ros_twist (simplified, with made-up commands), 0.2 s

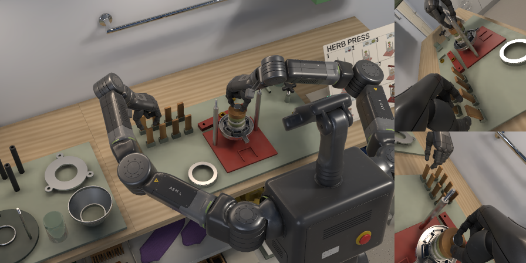R 519 0 169, 0 0 -100, 87 50 0, 10, tips 15 30 124, 15 64 125, 7 45 63, -10 43 56, -22 42 51. L 612 278 118, 0 0 -100, -1 100 0, 17, tips 15 -24 125, 15 -69 125, 6 -43 75, -10 -40 66, -21 -39 60. Base. Camera -571 635 1434, 61 -28 -74, -42 -91 -1

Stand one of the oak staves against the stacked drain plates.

right_twist: {linear: {x: 0.000, y: 0.000, z: 0.000}, angular: {x: 0.00, y: 0.00, z: 0.00}}
right_gripper: {position: 0.000}
right_thumb: {thumb_x: -0.004, thumb_y: -0.015, thumb_z: 0.007}
right_index: {index_x: 0.000, index_y: 0.006, index_z: 0.001}
right_middle: {middle_x: 0.000, middle_y: 0.000, middle_z: 0.000}
right_ring: {ring_x: 0.000, ring_y: 0.000, ring_z: 0.000}
right_little: {little_x: 0.000, little_y: 0.000, little_z: 0.000}
left_twist: {linear: {x: 0.001, y: -0.001, z: -0.032}, angular: {x: 0.00, y: 0.00, z: 0.00}}
left_gripper: {position: 0.014}
left_thumb: {thumb_x: -0.001, thumb_y: -0.021, thumb_z: 0.000}
left_index: {index_x: 0.000, index_y: 0.000, index_z: 0.000}
left_middle: {middle_x: 0.000, middle_y: 0.000, middle_z: 0.000}
left_ring: {ring_x: 0.000, ring_y: 0.000, ring_z: 0.000}
left_little: {little_x: 0.000, little_y: 0.000, little_z: 0.000}
cmd_vel: {linear: {x: 0.000, y: 0.000}, angular: {z: 0.00}}
